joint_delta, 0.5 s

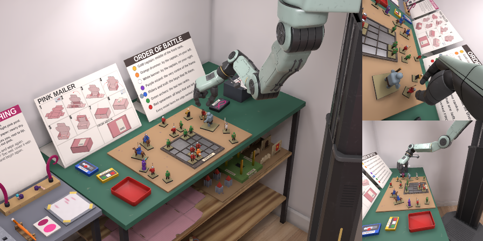R joints 74 32 53 42 -74 -97, 389 -561 89, 12 -18 -98, 98 21 8, 9, tips 19 36 149, 21 77 150, 8 52 89, -13 48 80. Torso joints 779. Base. Camera 287 1518 1370, 8 -83 -55, -100 -9 -1

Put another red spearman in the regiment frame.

R499515424513545457499t500500500i500499500m500500500r500500499 B500500500
